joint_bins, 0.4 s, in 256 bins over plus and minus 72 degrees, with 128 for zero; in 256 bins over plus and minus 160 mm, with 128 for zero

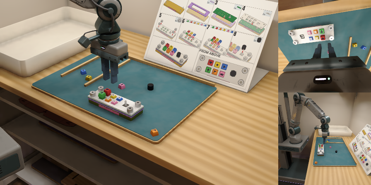R joints 19 14 -6 110 2 56 -33, 463 -180 867, 0 0 -100, -12 99 0, 21. Torso joints 345. Camera -167 -991 1428, 58 63 -52, 73 -68 0

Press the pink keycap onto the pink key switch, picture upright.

120 142 129 116 129 127 149 49 128
